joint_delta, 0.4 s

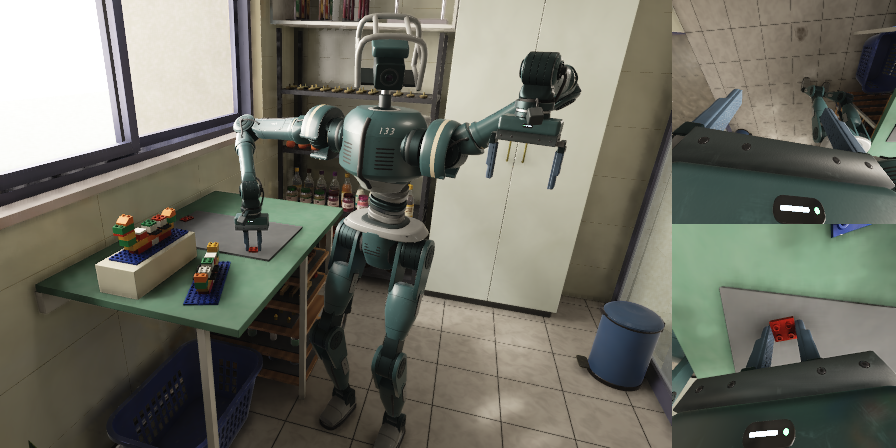R joints 52 86 -94 127 -118 60 12, 258 -354 23, -2 1 -100, 59 -80 -2, 31. L joints 10 128 -1 93 128 -97 2, 332 479 451, 0 0 -100, 0 -100 0, 110. Torso joints 461. Base. Camera 1264 641 679, -78 -51 -37, -56 83 4

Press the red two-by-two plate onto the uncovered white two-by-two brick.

R527492529514536549501490 L499500500499500500500500 B500500500
